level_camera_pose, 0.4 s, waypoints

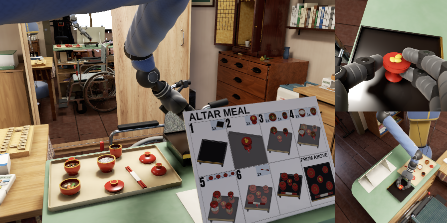R 98 391 995, 61 74 29, 43 0 -90, 26, tips 0 -23 176, 15 26 178, -15 24 178. Base. Camera 502, 0 33 95, 100 0 0
R525598499561574529543500410026t500500500i500500500m500500500 B500500500

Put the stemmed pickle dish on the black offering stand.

R524599499569565532543498410010t500504499i500496499m500497499
